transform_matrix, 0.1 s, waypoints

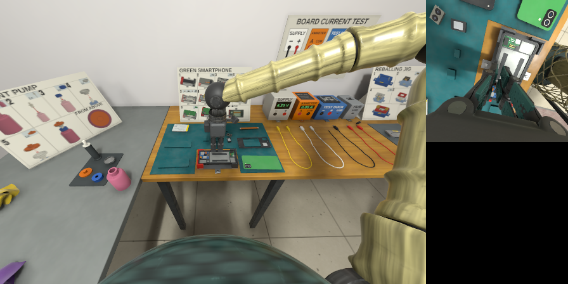R 567 -44 886, 1 0 -100, -100 3 -1, 9. Head -3 43. Camera 133 -5 1320, 73 -4 -68, -5 -100 0
matrix: -0.031 -1.000 0.007 0.567 -1.000 0.031 -0.002 -0.044 0.001 -0.007 -1.000 0.886; gripper: 0.009
head: -0.052 0.750

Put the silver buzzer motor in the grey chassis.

matrix: -0.033 -0.999 -0.005 0.533 -0.999 0.033 0.000 -0.025 0.000 0.005 -1.000 0.886; gripper: 0.006
head: -0.047 0.750
